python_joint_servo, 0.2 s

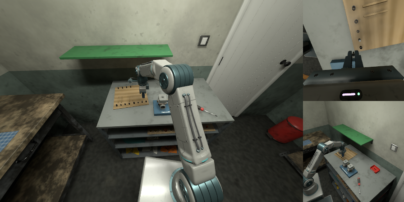R joints -23 41 11 77 -8 62 114, 584 304 114, 0 1 -100, 98 19 0, 7. Torso joints 509. Camera 3 161 671, 69 9 -72, 13 -99 0
arm.servo_j([-0.409, 0.724, 0.188, 1.349, -0.135, 1.074, 1.998])
arm.gripper.move(0.007)
torso.move(0.509)

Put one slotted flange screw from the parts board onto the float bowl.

arm.servo_j([-0.313, 0.615, 0.223, 1.464, -0.137, 1.074, 1.944])
arm.gripper.move(0.000)
